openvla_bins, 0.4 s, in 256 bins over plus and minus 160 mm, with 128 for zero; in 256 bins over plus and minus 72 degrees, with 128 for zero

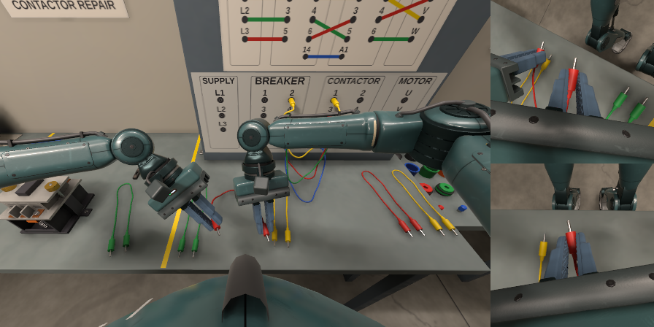R 44 142 448, 11 96 26, -97 16 -17, 12. L -68 121 417, 62 72 30, -78 60 16, 12. Base. Head 0 44. Camera 495, 0 -72 -69

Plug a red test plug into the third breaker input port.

156 93 94 128 164 163 0 124 108 110 119 107 139 1 128 128 128 128 128
